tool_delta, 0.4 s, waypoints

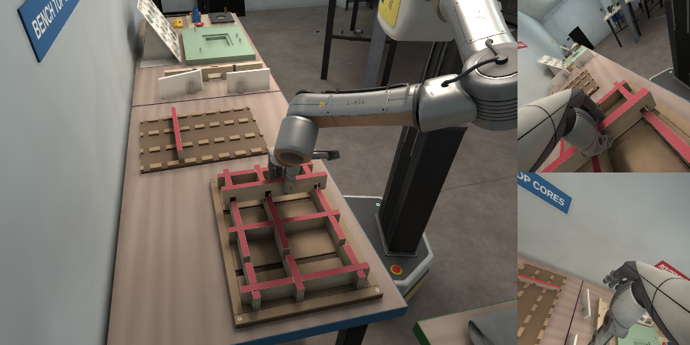R -91 170 1263, 0 100 0, -100 0 6, 104, tips 9 -10 133, 25 112 135, 7 113 135, -11 113 131. L 63 608 698, -3 100 -1, 16 -1 -99, 10, tips 16 -36 134, 24 -63 135, 7 -62 135, -11 -61 131. Base. Camera 1526, 0 63 78, 100 1 0

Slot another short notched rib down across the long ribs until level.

R501501500500500500500 L503500507500500500490t500480493i499512495m499506498r500504498 B500500500
